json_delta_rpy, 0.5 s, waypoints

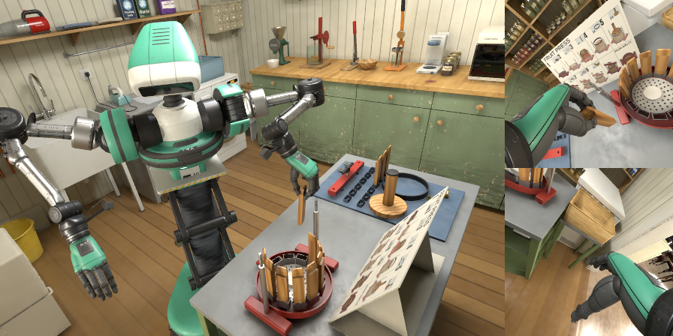R 367 -346 137, 0 -1 -100, 96 26 0, 96, tips 15 -12 123, 21 105 125, 4 106 125, -12 107 122, -28 104 102. L 433 274 240, -6 -4 -100, -79 -61 7, 9, tips 15 -34 125, 24 -59 125, 7 -58 126, -10 -43 56, -22 -42 51. Base. Camera 1110 -140 808, -81 30 -50, 41 91 -10

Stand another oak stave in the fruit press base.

{"right": {"position": {"x": 0.1, "y": -0.2, "z": -0.6}, "rotation": {"roll": 0.1, "pitch": 0.0, "yaw": 0.0}, "thumb": {"thumb_x": -0.2, "thumb_y": 0.3, "thumb_z": 0.1}, "index": {"index_x": 0.0, "index_y": 0.8, "index_z": -0.1}, "middle": {"middle_x": -0.5, "middle_y": -0.5, "middle_z": 0.2}, "ring": {"ring_x": -0.1, "ring_y": -0.4, "ring_z": 0.1}, "little": {"little_x": 0.0, "little_y": -0.1, "little_z": 0.0}}, "left": {"position": {"x": 65.6, "y": -163.0, "z": -40.6}, "rotation": {"roll": 2.5, "pitch": -3.5, "yaw": 2.4}, "grip": 0.00, "thumb": {"thumb_x": 0.8, "thumb_y": -13.6, "thumb_z": -4.1}, "index": {"index_x": -1.3, "index_y": 6.0, "index_z": -1.6}, "middle": {"middle_x": -0.9, "middle_y": 7.4, "middle_z": -3.3}, "ring": {"ring_x": -0.1, "ring_y": 0.6, "ring_z": 0.0}, "little": {"little_x": 0.5, "little_y": 0.4, "little_z": 0.4}}, "base": {"forward": 0.0, "left": -0.1, "turn_left": 0.0}}
